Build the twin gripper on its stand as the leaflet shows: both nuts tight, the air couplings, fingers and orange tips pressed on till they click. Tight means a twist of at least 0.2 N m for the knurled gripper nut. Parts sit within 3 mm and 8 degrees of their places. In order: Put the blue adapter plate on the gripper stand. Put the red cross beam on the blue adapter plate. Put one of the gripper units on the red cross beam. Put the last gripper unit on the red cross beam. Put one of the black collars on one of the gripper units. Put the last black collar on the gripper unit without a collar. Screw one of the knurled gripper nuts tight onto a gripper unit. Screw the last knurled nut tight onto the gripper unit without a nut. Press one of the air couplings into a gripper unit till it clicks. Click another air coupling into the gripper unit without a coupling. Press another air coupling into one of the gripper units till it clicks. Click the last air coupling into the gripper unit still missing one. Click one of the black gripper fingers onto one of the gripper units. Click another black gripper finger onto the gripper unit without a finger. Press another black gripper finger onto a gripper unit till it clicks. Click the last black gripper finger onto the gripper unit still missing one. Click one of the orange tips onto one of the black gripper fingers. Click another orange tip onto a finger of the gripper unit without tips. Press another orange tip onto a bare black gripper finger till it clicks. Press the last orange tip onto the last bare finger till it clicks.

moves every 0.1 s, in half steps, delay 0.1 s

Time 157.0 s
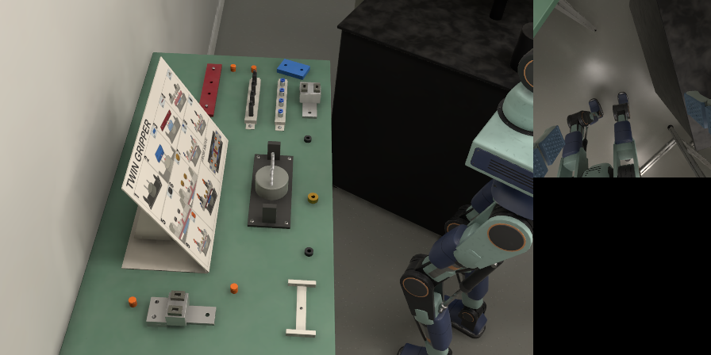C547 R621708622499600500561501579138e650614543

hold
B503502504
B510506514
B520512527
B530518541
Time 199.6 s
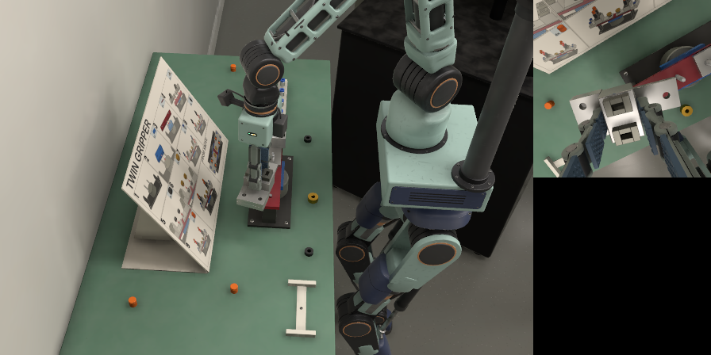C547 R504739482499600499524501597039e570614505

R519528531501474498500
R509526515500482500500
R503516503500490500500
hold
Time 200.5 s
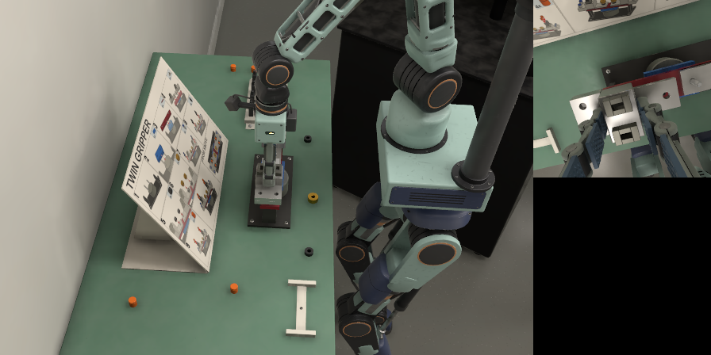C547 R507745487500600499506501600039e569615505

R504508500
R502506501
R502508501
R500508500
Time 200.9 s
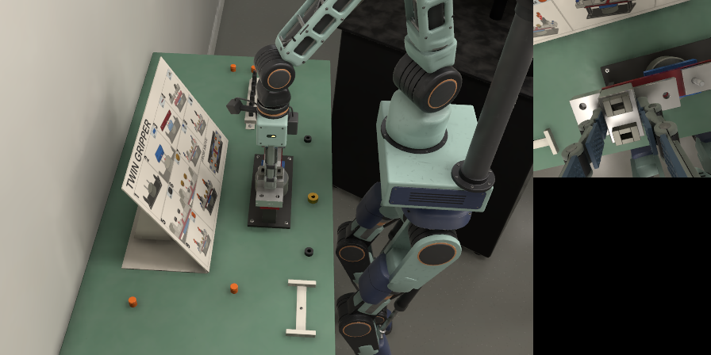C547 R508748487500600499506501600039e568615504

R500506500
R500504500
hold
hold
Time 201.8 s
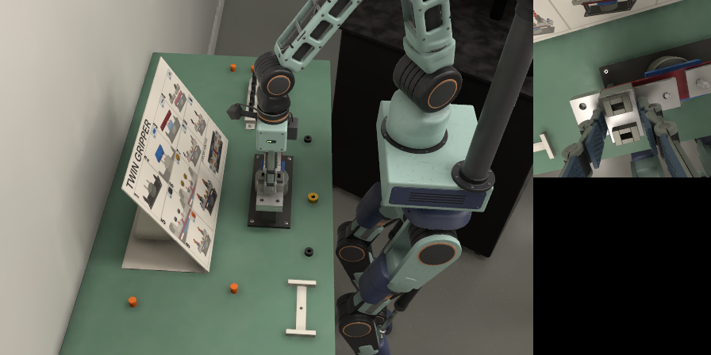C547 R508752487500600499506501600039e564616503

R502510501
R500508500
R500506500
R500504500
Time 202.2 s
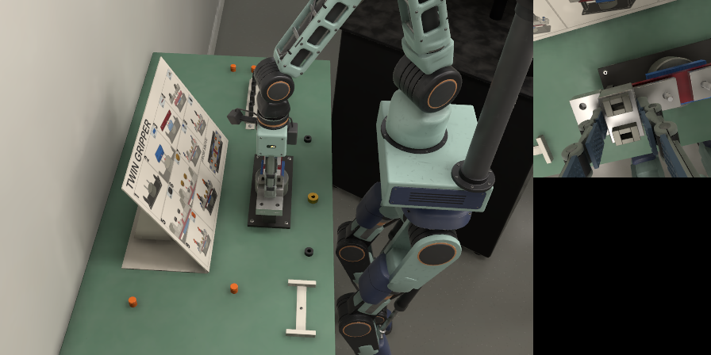C547 R508754487500600499506501600039e562617502

R500502500
hold
hold
R500500500500500500510
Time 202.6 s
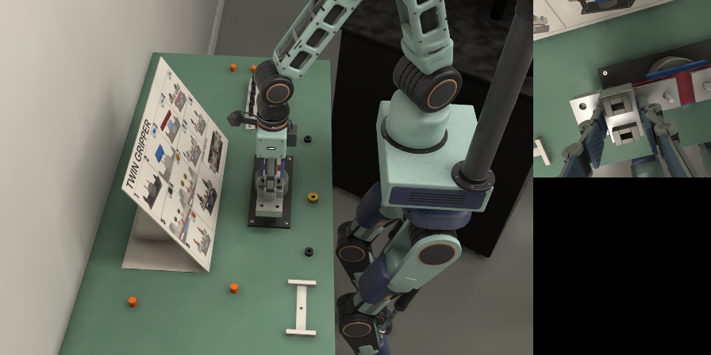C547 R508755487500600500506500600039e562617502

R500500500500500500509
hold
hold
R502496501
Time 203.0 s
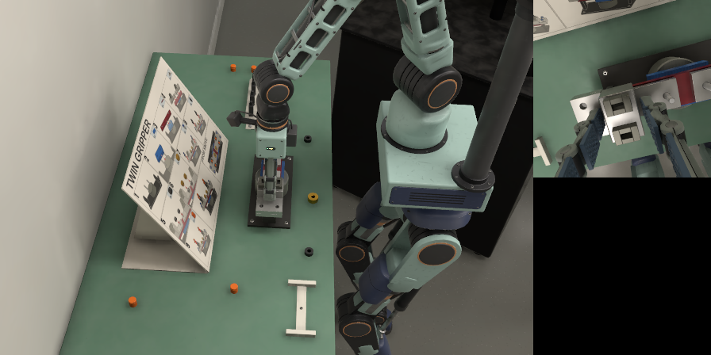C547 R508755487500600500506500600048e562617502

R500474500
R500450500
R500430500
R502424501502500501500
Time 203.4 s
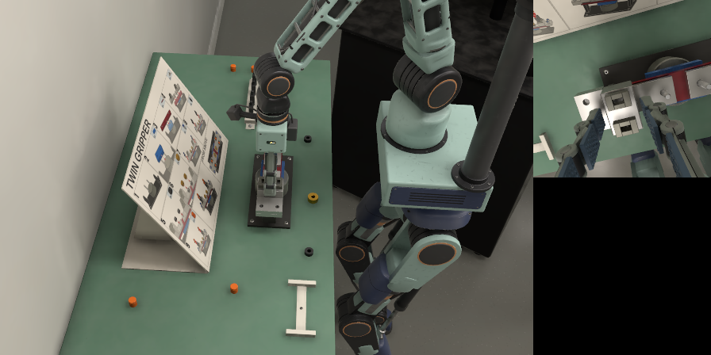C547 R508748487500600499506501600048e569614505

R500438500
R500458500
R500480500
R500494500501500498500
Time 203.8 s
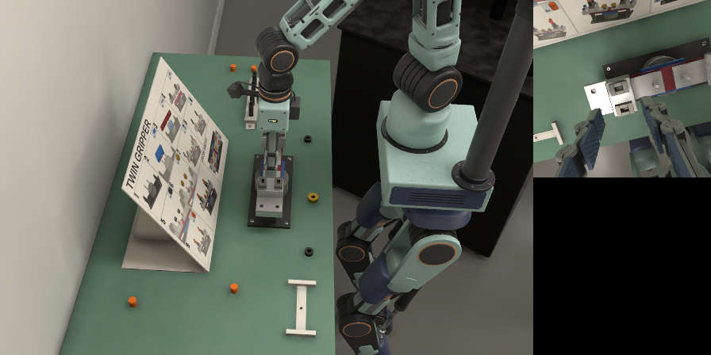C547 R508736487499600500506500600048e576613508

hold
hold
hold
hold
B498498500
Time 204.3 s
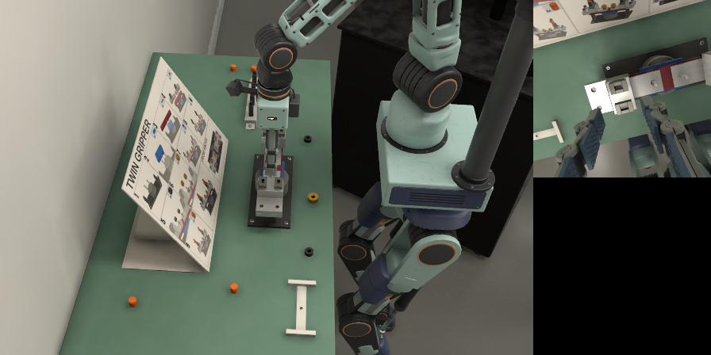C547 R508735487500600500506500600048e576613508

B494492500
B488484500
B483477500
B480472500
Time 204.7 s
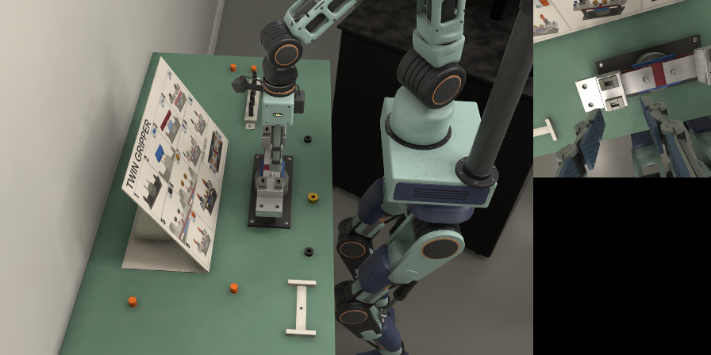C547 R513735493500600501506499600048e581613514

B479471499
R500500500 B481473499
B484478500
B489485500
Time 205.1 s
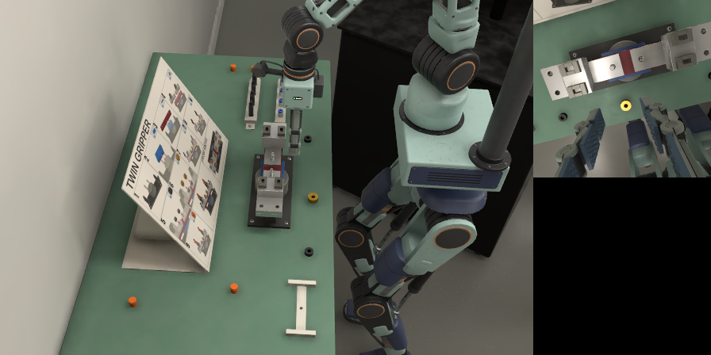C547 R523735504500600500506500600048e590613525

hold
hold
hold
hold
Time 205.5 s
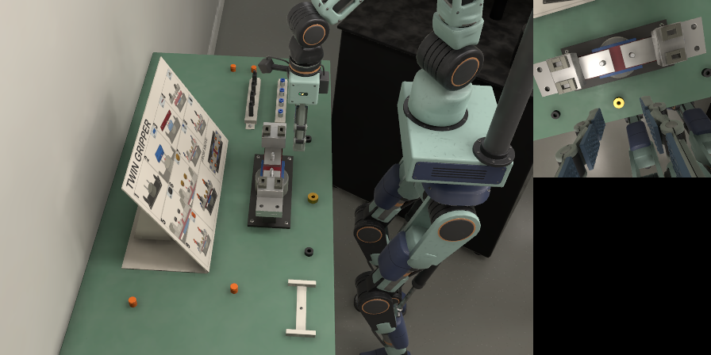C547 R523735505500600500506500600048e591613527

hold
hold
R504512520500496500500
R510526542500492500500
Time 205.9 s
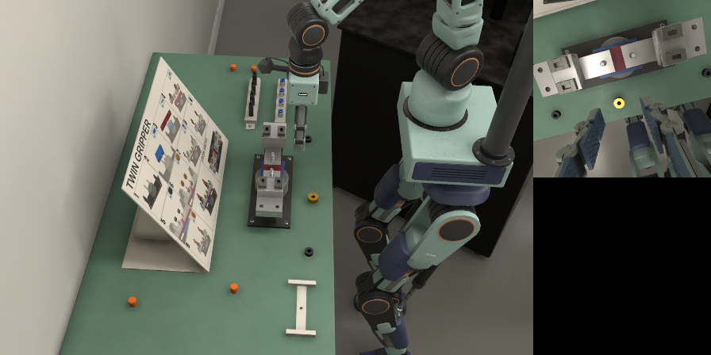C547 R524736507500600501505499600048e591613527

R513536563500488500500
R517542575500488500488
R518546582500488500500
R517548584500488500500
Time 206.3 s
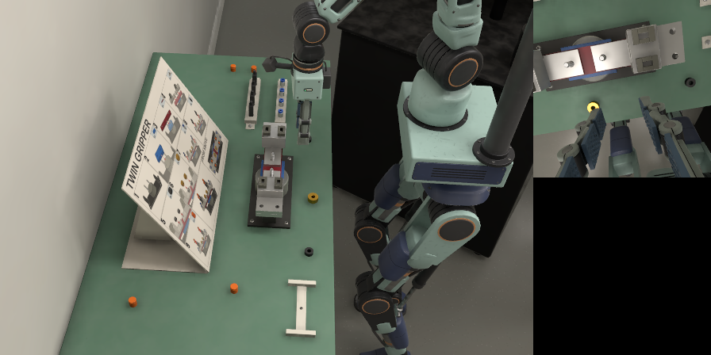C547 R527745523500600500496500600036e589613529

R516548582500490500500
R516550582500490500500
R517552580500490500500
R516554577502490501500
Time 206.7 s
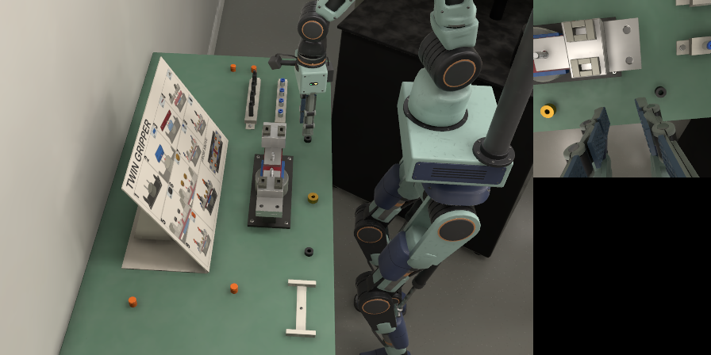C547 R531757541500600498488502599036e581615531

R513558569502488501500
R510558555500490500500
R506552536502494501500
R503540517502496501500
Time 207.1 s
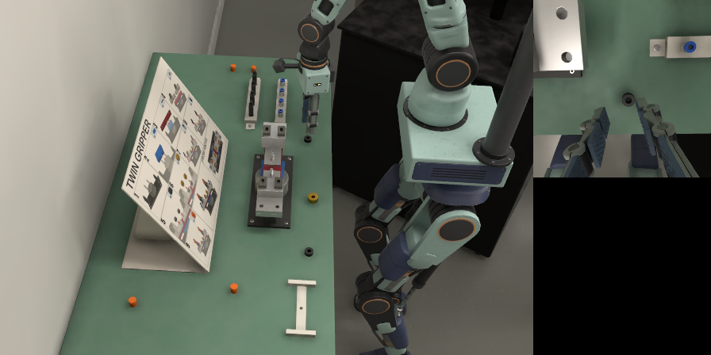C547 R533769554500600499482501598036e567620537

R503522503
hold
hold
hold
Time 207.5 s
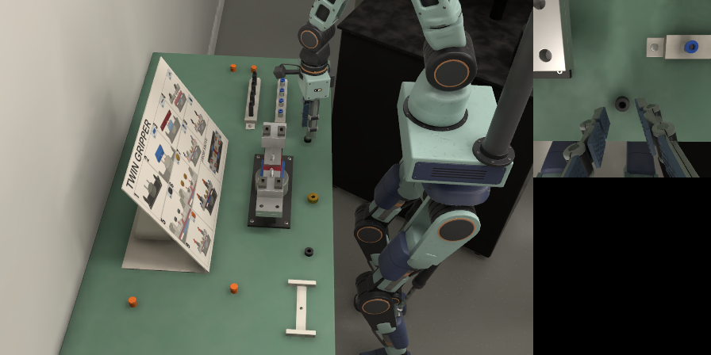C547 R533772554500600499481501598036e565621538

R498518499500498500500
R498534499
R499534502
R500526500
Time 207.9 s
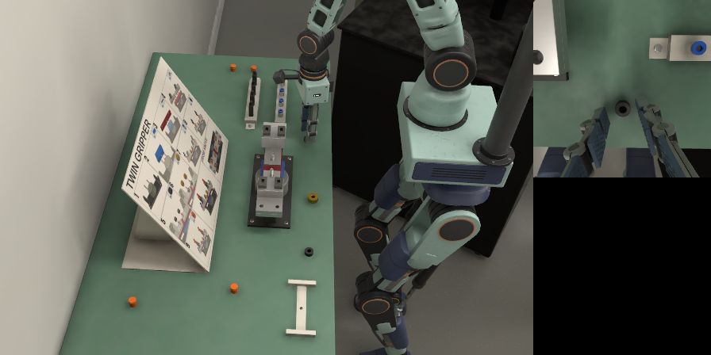C547 R533777554500600499480501598036e559625541

R500514500
hold
R500500500
R500500500500500500473
hold
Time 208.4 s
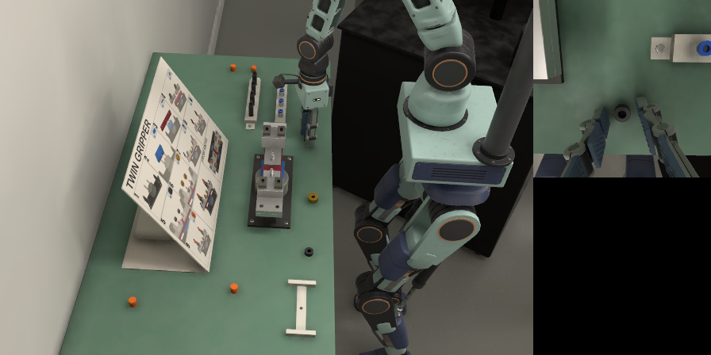C547 R533779554500600499480501598036e557626542

hold
hold
hold
hold
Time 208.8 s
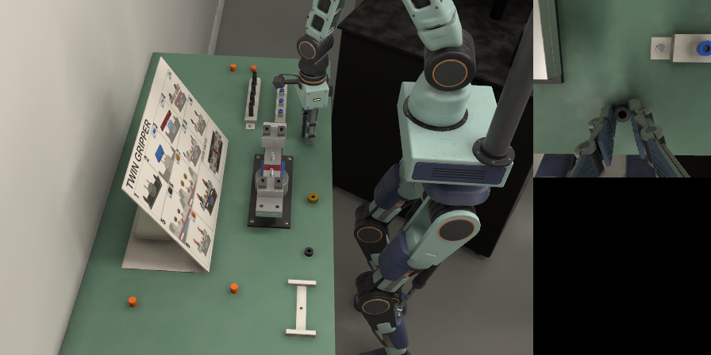C547 R533779554500600499480501598019e557626542

hold
hold
R499474497500496500500
R499448493500492500500
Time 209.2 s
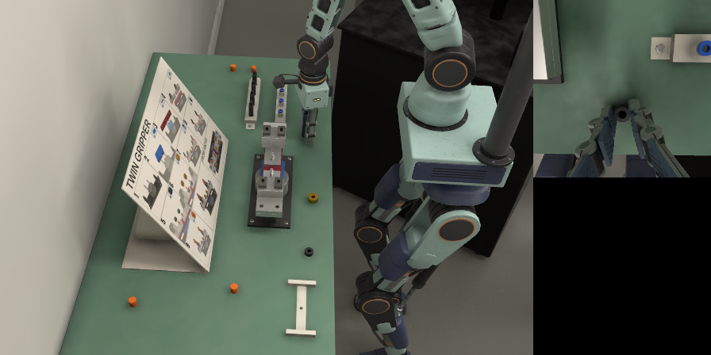C547 R533779554500600499480501598018e557626542

R497426481500486500500
R492414470500480500500
R486410459501476498500
R482416448501474498500
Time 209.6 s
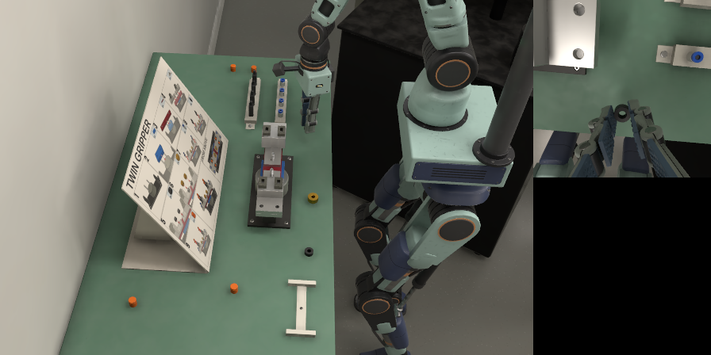C547 R532762549499600499468501595018e578616533

R476422441501472498500
R472426435500470500500
R466440430500468500500
R457456426500466500500
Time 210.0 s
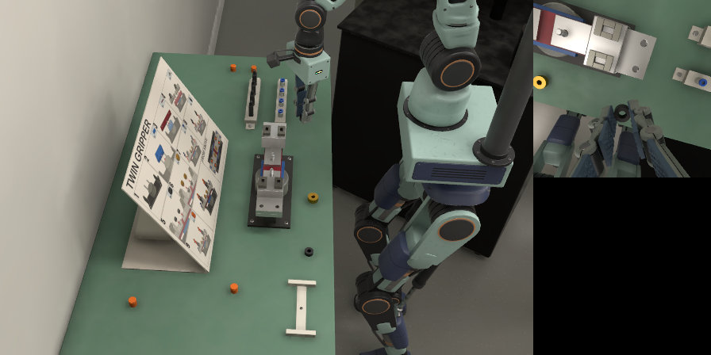C547 R526744536499600500448500585018e590613531

R449480427499464497500
R448502431499464497500
R447524441500466500500
R456538456499470502500
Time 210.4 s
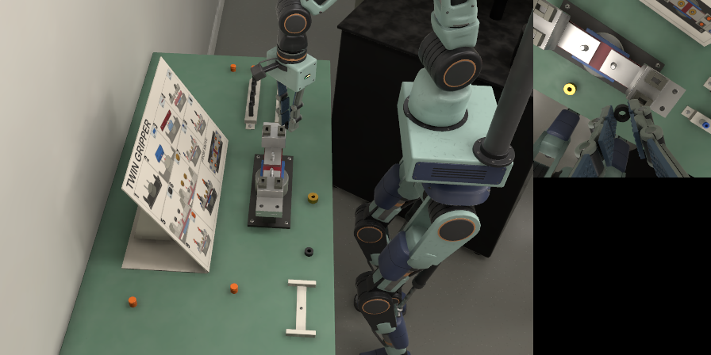C547 R516742520501600501427500568018e580615527

R470544474497476501500
R483540488497484501500
R495524498499492502500
R500508500
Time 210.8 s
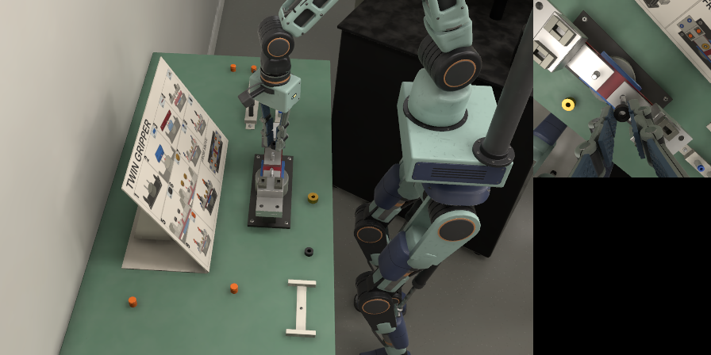C547 R510750515501600500417501556018e571619525

hold
hold
R498504499
R498508499
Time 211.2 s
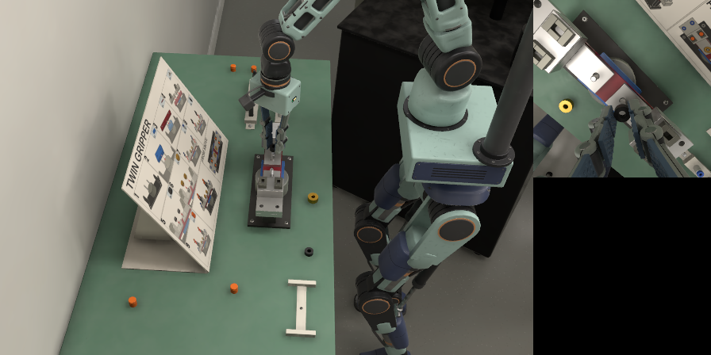C547 R510751515501600500417500555018e571619525

R498508499
R498508499
R500508500
R500510500
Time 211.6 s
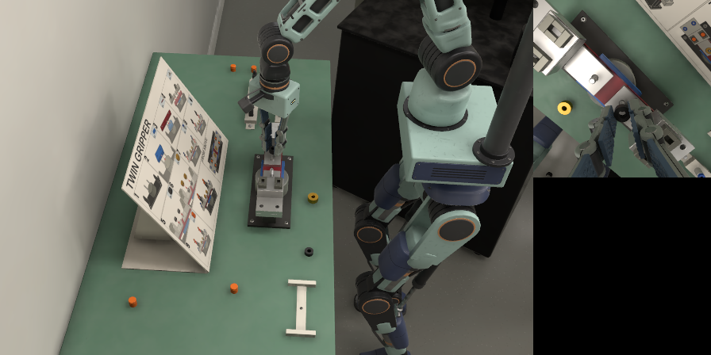C547 R509753515501600500417500555018e569619524

R500508500
R500506500
hold
hold
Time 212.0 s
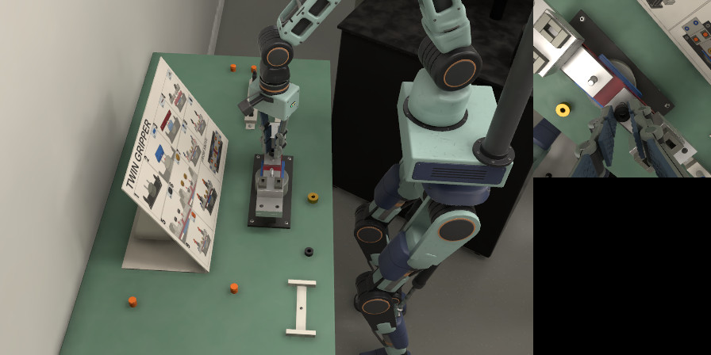C547 R510754515501600500417500555018e568620524

R500500500
hold
R500502500
R500510500
R500518500
R500520500
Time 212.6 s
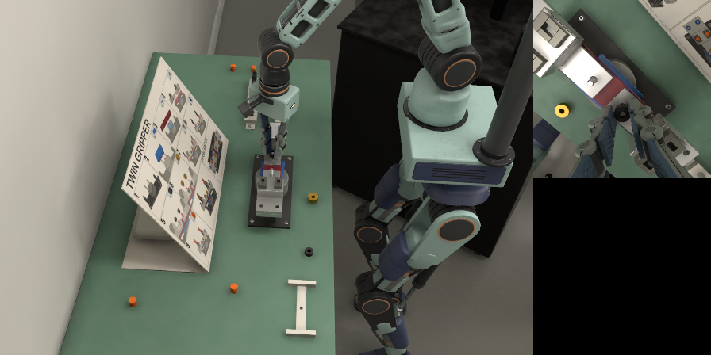C547 R510757515501600500417500555018e566621524

R500516500e492504490
hold
hold
hold
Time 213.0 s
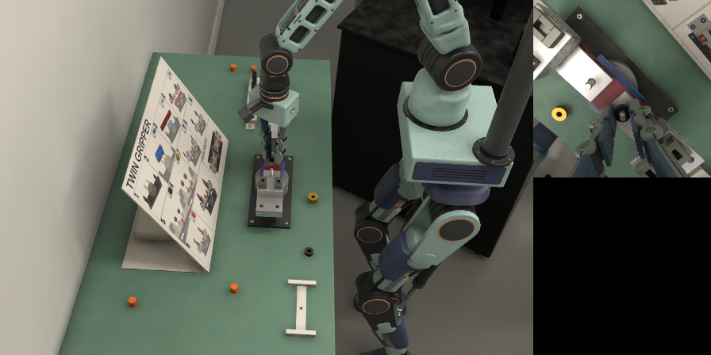C547 R510759515501600500417500555018e565621522

R500500500500500500510
R500500500500500500509
hold
hold
R500496500
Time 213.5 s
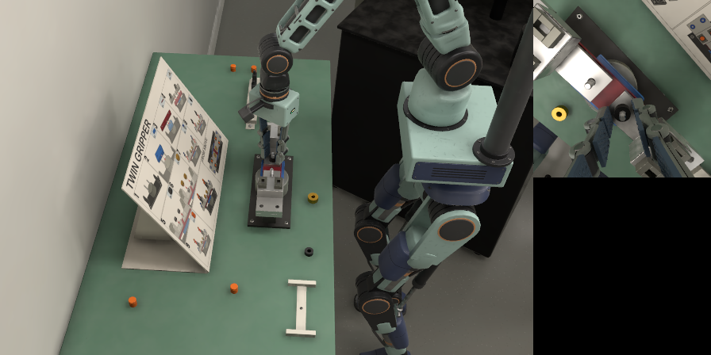C547 R510759515501600500417500555028e565621522

R500478500
R502456496
R511442485
R522438470
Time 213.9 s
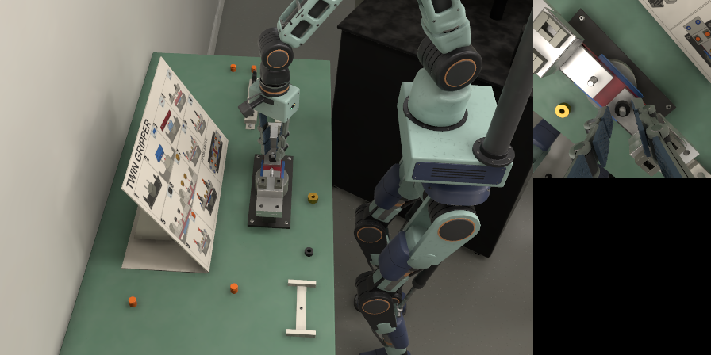C547 R510752514500600500417500555028e572618524

R537450451500500500500
R550464433500500500508
R553482421
R551494415
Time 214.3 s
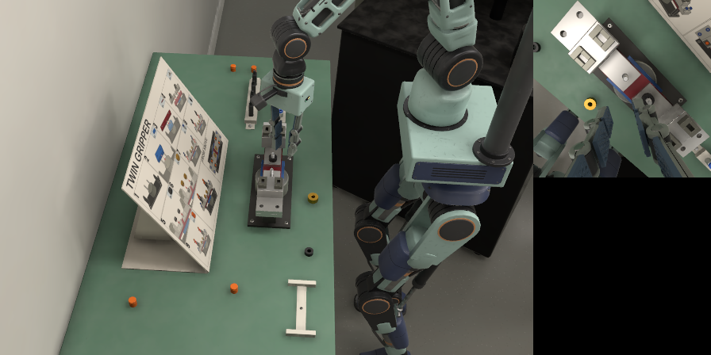C547 R519742502500600500417499555034e583615523

R546510413
R539524412498500499500
R528540414
R515552417
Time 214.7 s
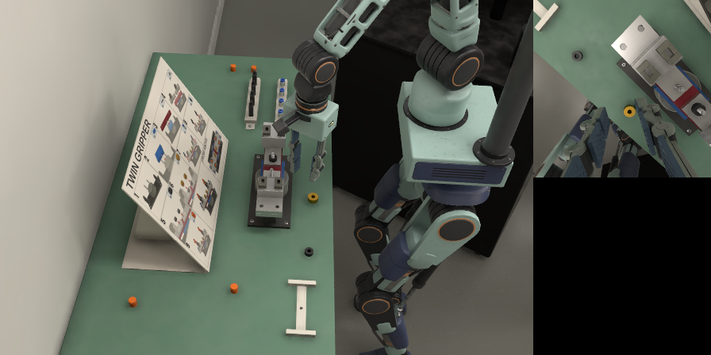C547 R529745483500600501417500555036e581616517

R507564422
R501570430
R496574441
R493572453
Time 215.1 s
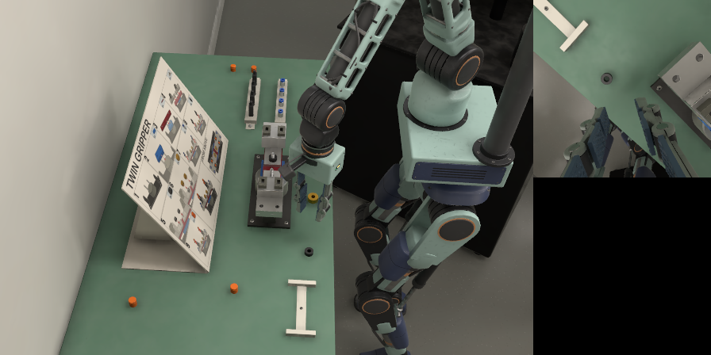C547 R530760467500600501417500555036e569624504

R494560473
R499546488497500501500
R497524497
hold
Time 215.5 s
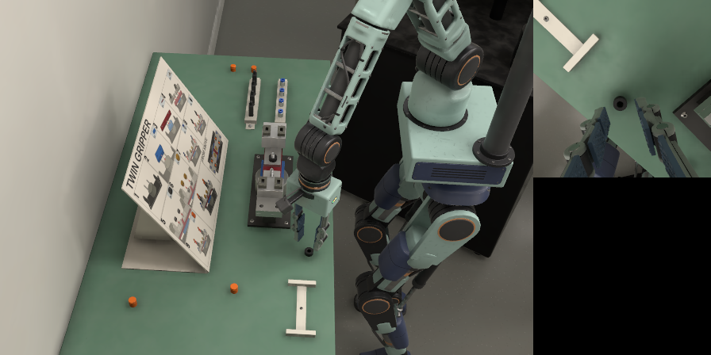C547 R529772461501600500417500555036e563630497

hold
hold
R504516500
R509532500
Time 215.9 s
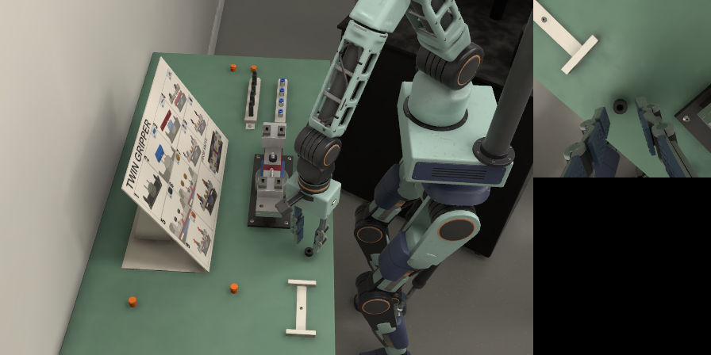C547 R529772461500600500417500555036e563629497

R506536501
R502528501
R502516501
hold
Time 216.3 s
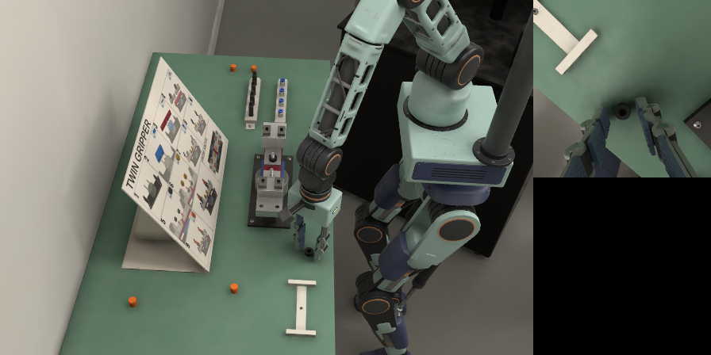C547 R530779461500600500417500555036e560633494

hold
R500498500500500500474
hold
R500500500
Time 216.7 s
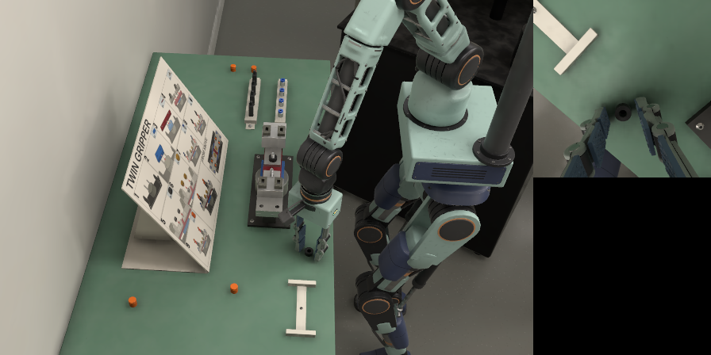C547 R530779461500600500417500555031e560633494

hold
hold
hold
hold
